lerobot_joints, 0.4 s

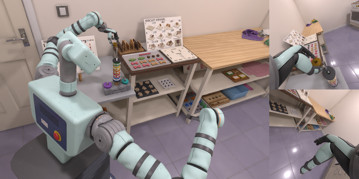R joints -10 83 41 109 110 -89 39, 430 -498 268, 0 0 -100, 100 0 0, 81, tips 13 -10 103, 18 89 104, 3 90 105. L joints 83 71 -34 92 118 -94 68, 582 227 392, -4 -37 -93, -99 14 -1, 16, tips 13 -20 104, 13 -60 105, 5 -37 53. Torso joints 189. Base. Camera -212 -526 942, 62 43 -65, 62 -78 8
{"right_j1.pos": -9.9, "right_j2.pos": 83.5, "right_j3.pos": 41.4, "right_j4.pos": 108.7, "right_j5.pos": 109.9, "right_j6.pos": -89.4, "right_j7.pos": 38.8, "right_grip.pos": 100, "right_thumb_x.pos": 12.6, "right_thumb_y.pos": -10.4, "right_thumb_z.pos": 103.3, "right_index_x.pos": 17.8, "right_index_y.pos": 89.0, "right_index_z.pos": 104.3, "right_middle_x.pos": 3.4, "right_middle_y.pos": 89.6, "right_middle_z.pos": 105.3, "left_j1.pos": 83.0, "left_j2.pos": 71.3, "left_j3.pos": -34.1, "left_j4.pos": 92.5, "left_j5.pos": 117.6, "left_j6.pos": -93.7, "left_j7.pos": 68.4, "left_grip.pos": 20, "left_thumb_x.pos": 12.9, "left_thumb_y.pos": -19.6, "left_thumb_z.pos": 104.0, "left_index_x.pos": 13.0, "left_index_y.pos": -59.6, "left_index_z.pos": 105.2, "left_middle_x.pos": 5.4, "left_middle_y.pos": -37.3, "left_middle_z.pos": 53.3, "t1.pos": 189.0, "forward.pos": 0.0, "left.pos": 0.0, "turn_left.pos": 0.0}

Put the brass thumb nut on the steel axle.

{"right_j1.pos": -9.9, "right_j2.pos": 83.5, "right_j3.pos": 41.3, "right_j4.pos": 108.7, "right_j5.pos": 109.9, "right_j6.pos": -89.4, "right_j7.pos": 38.9, "right_grip.pos": 100, "right_thumb_x.pos": 12.6, "right_thumb_y.pos": -10.3, "right_thumb_z.pos": 103.3, "right_index_x.pos": 17.8, "right_index_y.pos": 89.0, "right_index_z.pos": 104.3, "right_middle_x.pos": 3.4, "right_middle_y.pos": 89.6, "right_middle_z.pos": 105.3, "left_j1.pos": 83.7, "left_j2.pos": 70.2, "left_j3.pos": -35.0, "left_j4.pos": 95.4, "left_j5.pos": 114.9, "left_j6.pos": -92.5, "left_j7.pos": 71.6, "left_grip.pos": 1, "left_thumb_x.pos": 13.6, "left_thumb_y.pos": -26.9, "left_thumb_z.pos": 102.4, "left_index_x.pos": 13.7, "left_index_y.pos": -51.7, "left_index_z.pos": 103.3, "left_middle_x.pos": 5.4, "left_middle_y.pos": -37.4, "left_middle_z.pos": 53.3, "t1.pos": 189.0, "forward.pos": -0.1, "left.pos": 0.0, "turn_left.pos": 0.0}
